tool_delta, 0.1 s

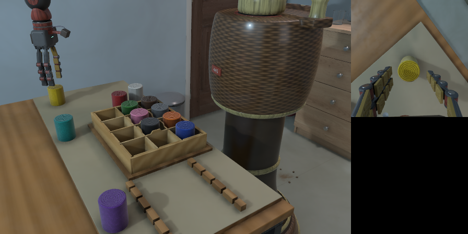R -462 375 1072, 0 100 0, 10 0 99, 74. Base. Camera 1257, 0 45 89, 100 0 0

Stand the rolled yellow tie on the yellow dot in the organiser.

R502500501500501500500
